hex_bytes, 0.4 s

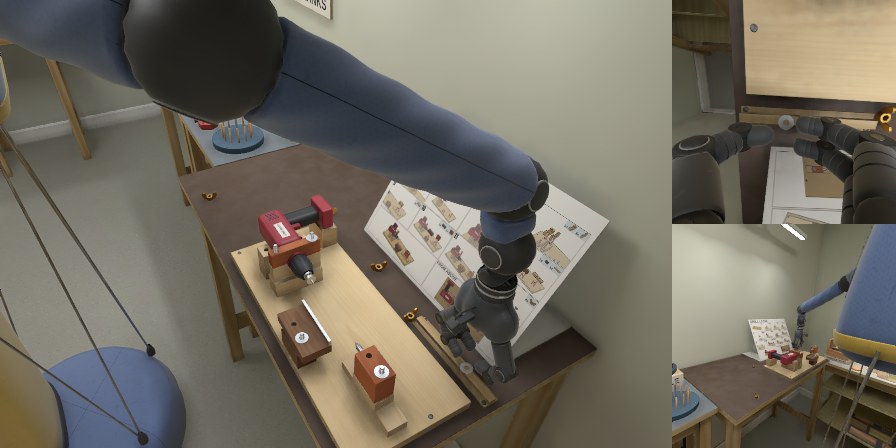R 239 706 499, -1 100 0, -48 0 88, 24, tips 0 -24 158, 15 23 160, -15 23 160. Base. Camera 749, 0 63 78, 100 0 0

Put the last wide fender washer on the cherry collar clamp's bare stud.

80980985E800800800D6C800800800800800800800800800800800800
